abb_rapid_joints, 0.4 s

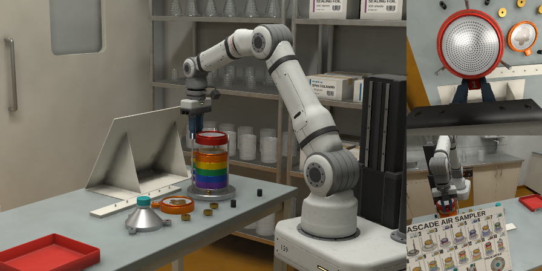R joints 84 31 80 0 68 164, 123 -596 197, 0 0 -100, 93 37 0, 23. Torso joints 430. Base. Camera 1144 1181 621, -50 -84 -20, -86 51 0
MoveAbsJ [84.0,31.5,80.1,0.3,68.4,164.3], vmax, fine, tool0;
g_MoveTo 23.4;
Set_torso [429.7];
Set_base [0.0,0.0,0.0];

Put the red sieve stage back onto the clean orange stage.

MoveAbsJ [84.1,32.9,82.8,0.4,64.2,164.0], vmax, fine, tool0;
g_MoveTo 0.4;
Set_base [-0.1,0.0,0.0];
